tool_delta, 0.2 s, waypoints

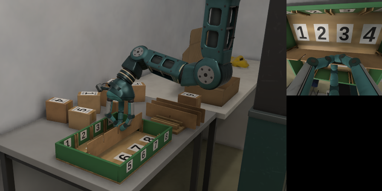R -64 452 1001, -2 99 -16, 87 10 48, 0, tips 0 -6 150, 6 3 151, -9 5 152. Base. Camera 1333, 1 32 95, 100 -4 0

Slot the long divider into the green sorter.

R502502518500501500530t500522485i470483473m532482473
